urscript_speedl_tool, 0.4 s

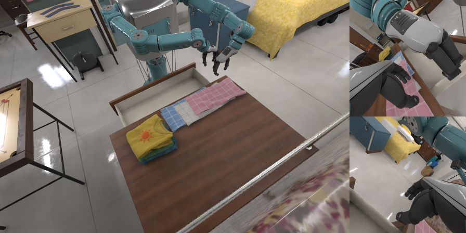R 137 627 839, 0 100 0, 86 0 51, 48, tips 15 16 125, 21 78 125, 4 78 126. L 190 628 754, 0 100 0, 86 0 51, 47, tips 15 -16 124, 21 -78 125, 5 -78 125. Base. Camera 1430, -10 81 58, 99 12 0

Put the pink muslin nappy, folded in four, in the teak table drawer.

speedl(in_tool([0.000, 0.000, 0.000, 0.00, 0.00, 0.00]), a=5) # right
rq_move(128) # right
set_thumb([0.000, 0.000, 0.000]) # right
set_index([0.000, 0.000, 0.000]) # right
set_middle([0.000, 0.000, 0.000]) # right
speedl(in_tool([0.000, 0.000, 0.000, 0.00, 0.00, 0.00]), a=5) # left
rq_move(129) # left
set_thumb([0.000, 0.000, 0.000]) # left
set_index([0.000, 0.000, 0.000]) # left
set_middle([0.000, 0.000, 0.000]) # left
set_base([0.026, 0.001, 0.000])
